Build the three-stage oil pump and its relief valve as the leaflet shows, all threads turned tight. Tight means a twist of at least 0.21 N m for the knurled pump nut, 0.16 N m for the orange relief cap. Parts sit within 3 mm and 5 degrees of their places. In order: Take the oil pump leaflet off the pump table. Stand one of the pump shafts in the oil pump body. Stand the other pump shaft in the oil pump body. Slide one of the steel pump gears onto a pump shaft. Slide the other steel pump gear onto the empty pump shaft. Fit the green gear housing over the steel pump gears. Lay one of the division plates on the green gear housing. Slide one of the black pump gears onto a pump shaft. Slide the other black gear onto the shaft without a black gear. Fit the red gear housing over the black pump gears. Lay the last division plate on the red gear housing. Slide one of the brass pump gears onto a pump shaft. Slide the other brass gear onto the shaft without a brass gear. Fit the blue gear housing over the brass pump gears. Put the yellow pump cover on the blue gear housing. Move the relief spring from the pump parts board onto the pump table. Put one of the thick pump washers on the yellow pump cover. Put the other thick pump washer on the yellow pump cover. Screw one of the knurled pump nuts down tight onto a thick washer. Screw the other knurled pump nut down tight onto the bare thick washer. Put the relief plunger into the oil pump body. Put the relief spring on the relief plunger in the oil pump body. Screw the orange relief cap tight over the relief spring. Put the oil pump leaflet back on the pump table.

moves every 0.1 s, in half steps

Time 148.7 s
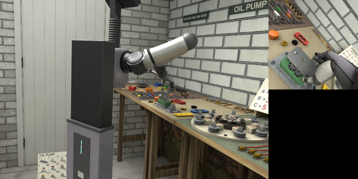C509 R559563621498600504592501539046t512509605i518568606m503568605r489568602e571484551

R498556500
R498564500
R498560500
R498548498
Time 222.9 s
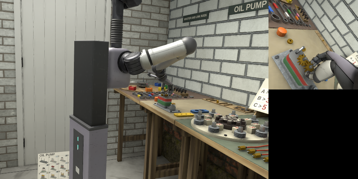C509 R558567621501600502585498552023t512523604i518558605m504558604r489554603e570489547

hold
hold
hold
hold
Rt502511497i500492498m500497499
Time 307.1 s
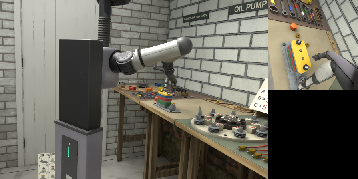C509 R562558614489597480567522571076t513495605i520582606m505585605r492534555e561491533

R518468548506486499500t500512501i500490500m500488500e500496524
R529482574510472498500t500510499m500488500e505504538
R539502593515460495500t500509499i500494499m500488500
R542518602517454495500t500510500i500491500m500490500
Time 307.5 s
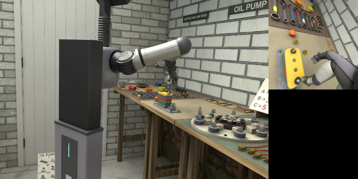C509 R567556625492598484557518580050t513508604i520572606m505569605r492534555e561490539

R542534602519452495500t500505500i500491500m500495500
R542546598519452495500t500504500i500496500m500497500
R538564589521452494500t500501500
R534578577521452494500t500506499i500498499m500496499r500500499
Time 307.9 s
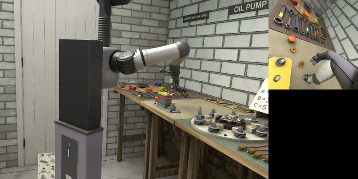C509 R573563640498600492535508593040t513513604i520566606m505565605r492534555e562495549

R526590558519458495500t500501500m500499500r499500500e510570543
R517592540515466495500i500499500m500501500r500500501e508570533
R510580523510478496500r500500501e506560521
R504560510e502538514
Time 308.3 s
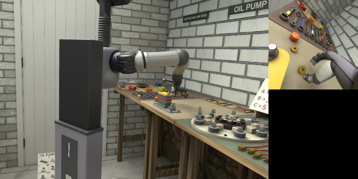C509 R576577647500600499518501598038t513514604i520565605m505565605r492534556e563505555

R501534504
R498516500
hold
hold
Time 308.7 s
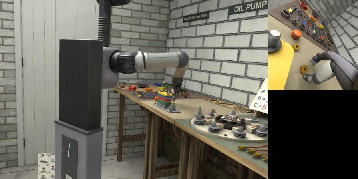C509 R576580647500600500517500599039t513514604i520565605m505565605r492534556e563507556

hold
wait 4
R498512500
R496526501
R496536501
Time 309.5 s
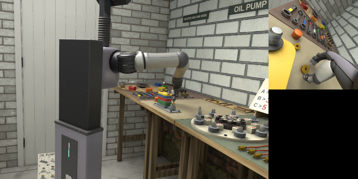C509 R576582647500600500517500599039t513514604i520565605m505565605r492534556e563508557

R496534501
R498522500
R498510500
hold
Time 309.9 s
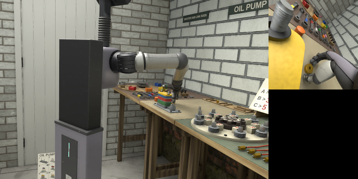C509 R576586647500600500517500599039t513514604i520565605m505565605r492534556e563510558

hold
hold
Rt500504500i500496500m500496500
Rt500512500i500488500m500488500
Rt500506500i500494500m500493500
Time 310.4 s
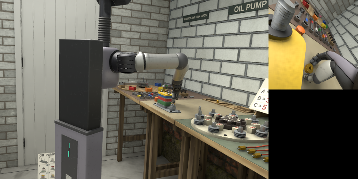C509 R576586647500600500517500599030t513518605i520560606m505561605r492534556e563510558

Rt500506499m500498499r500500499
Rt501510498i500496499m500497499r500500497
Rt501513497i499494498m500495498
R498496500i499493498m500494498
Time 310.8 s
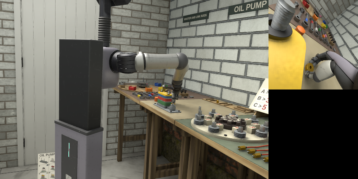C509 R576586647500600500517500599022t513523604i520557605m505558605r492534553e563510558

R498484500t501511497i499492498m500493498r500500498
R498466498r500500498
R495434493t501512497r500500498
R489406482502498500500i499494499r500500498e505462457
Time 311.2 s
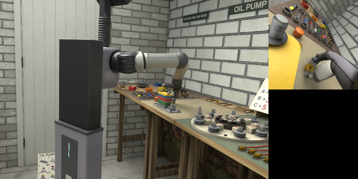C509 R576582647500600500517500599022t513522604i520556605m505557605r492534551e563508557

R479392461500490500500e506462432
R469388438500484500500m500495498r500500498
R459400416500478500500
R452412401500476500500
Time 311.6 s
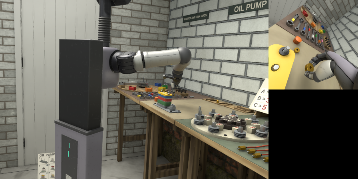C509 R573566640501600500511500599022t513522604i520556605m506557605r492534549e564502545

R446428390500476500500r500501499
R445440386500476500500
R449454395498478500500
R454468411498480502500
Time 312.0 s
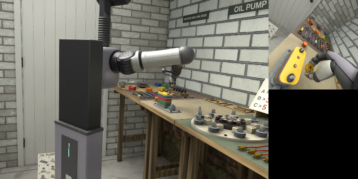C509 R566556623501600501498499600022t513522604i520556606m506557605r492535548e563502526

R467486437r500501499
R479502461
hold
R495506493500498500500
